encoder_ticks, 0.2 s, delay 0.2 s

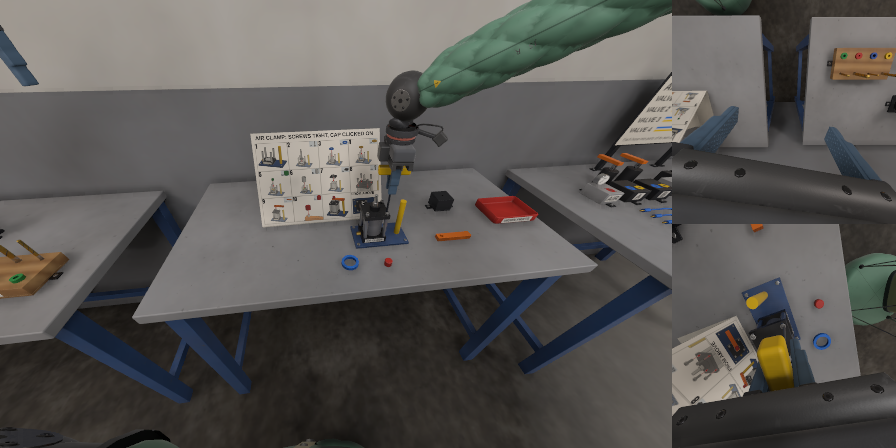R joints 139 26 -135 115 -54 60 145, 663 -80 202, 0 0 -100, -99 -11 0, 17. L joints 12 121 2 100 123 -98 10, 546 656 448, 0 0 -100, 0 100 0, 110. Torso joints 579. Base. Camera 144 13 508, 76 8 -65, 10 -99 0
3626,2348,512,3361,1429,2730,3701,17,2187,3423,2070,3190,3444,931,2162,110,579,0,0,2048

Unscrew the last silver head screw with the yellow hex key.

3646,2332,484,3361,1454,2709,3840,0,2185,3424,2072,3190,3445,932,2162,110,579,0,0,2048
